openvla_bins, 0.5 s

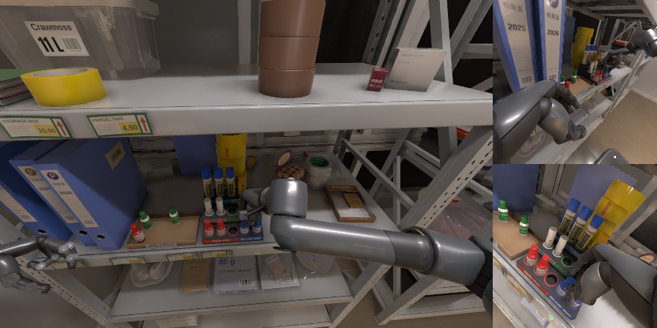R 0 160 553, -18 80 57, -31 -60 74, 19, tips 16 29 123, 25 65 125, 6 64 124, -13 40 64. L -413 240 404, 66 72 21, -36 54 -76, 35, tips 17 -21 124, 26 -72 125, 6 -73 125, -13 -40 66. Base. Camera 1535, 0 -81 -58

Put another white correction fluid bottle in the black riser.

81 105 96 118 132 156 85 128 123 128 129 133 129 128 134 128 128 127 129 128 128 128 128 128 128 93 128 128 128 128 128 128 128 128 128 128 128 128 128 128 128
